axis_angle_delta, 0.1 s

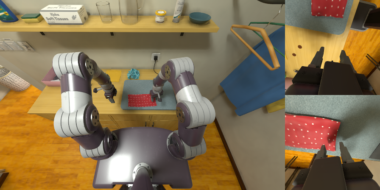R 429 -108 964, -1 -1 -100, 35 -94 0, 46. L 401 235 1020, 0 0 -100, -100 1 0, 54. Base. Head 0 57. Camera 12 1 1678, 54 0 -84, 0 -100 0

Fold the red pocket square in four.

right position: 0.7 0.3 -0.4; rotation: 0.00 -0.05 -1.00 8.5
left position: 0.0 0.0 0.0
